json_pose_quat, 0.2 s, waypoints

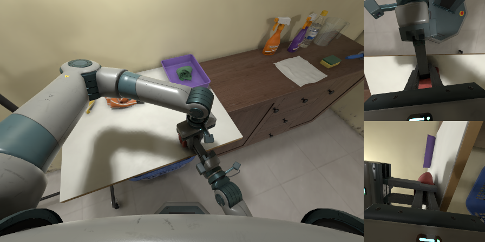R 445 -34 863, 89 46 0, 0 0 -100, 10. L 415 -50 845, 0 0 -100, -46 89 0, 28. Base. Head 0 56. Camera 124 -1 1446, 56 0 -83, 0 -100 0
{"right": {"position": [0.445, -0.034, 0.863], "rotation": [0.604, -0.606, 0.366, -0.366], "gripper": 0.010}, "left": {"position": [0.415, -0.050, 0.845], "rotation": [0.001, 0.238, -0.971, 0.001], "gripper": 0.028}, "base": [0.000, 0.000, 0.000], "head": [0.000, 0.977]}

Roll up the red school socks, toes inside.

{"right": {"position": [0.440, -0.037, 0.862], "rotation": [0.605, -0.605, 0.366, -0.366]}, "left": {"position": [0.416, -0.050, 0.846]}, "head": [0.001, 0.977]}
